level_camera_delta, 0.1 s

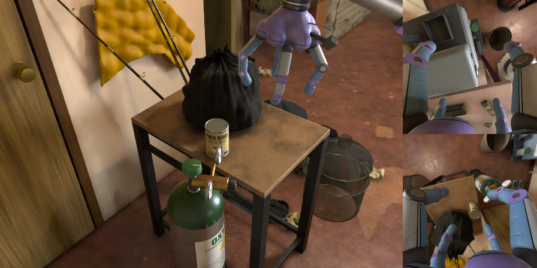R 155 458 775, -14 99 -3, -98 -14 17, 124, tips 0 -77 179, 67 0 179, 0 67 179, -67 0 179. L -165 518 65, 0 100 0, 23 0 97, 195, tips 0 110 179, 110 0 179, 0 -110 179, -110 0 179. Camera 1410, -3 61 79, 100 5 0

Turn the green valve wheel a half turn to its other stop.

R473517492498527501489t500509500i495500500m500495500r505500500 L500500500500500500500
